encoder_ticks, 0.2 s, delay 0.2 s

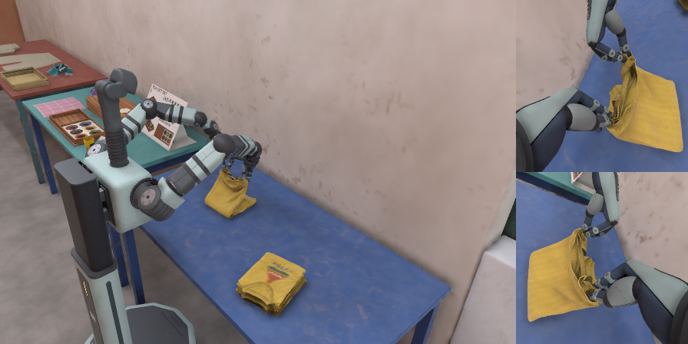R joints 129 15 30 81 9 -37 -41, 569 -88 165, -27 3 -96, 71 68 -18, 0, tips 13 31 105, 18 43 106, 1 43 105, -11 40 103. L joints 119 16 54 77 37 -30 -50, 571 44 161, -28 -3 -96, -76 62 20, 0, tips 12 -37 105, 19 -43 106, 1 -42 104, -11 -38 102. Torso joints 694. Base. Camera -481 -1304 1151, 59 63 -51, 74 -68 2
3510,2218,2385,2973,2154,1626,1583,0,13,31,105,18,43,106,1,43,105,-11,40,103,3397,2235,2659,2919,2470,1710,1476,0,12,-37,105,19,-43,106,1,-42,104,-11,-38,102,694,0,0,2048

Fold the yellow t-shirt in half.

3352,2148,2378,2736,2137,1522,1586,0,20,74,77,14,16,89,4,32,97,-11,39,102,3282,2133,2596,2668,2430,1585,1431,0,20,-78,77,14,-15,89,4,-33,99,-11,-38,102,694,0,0,2048
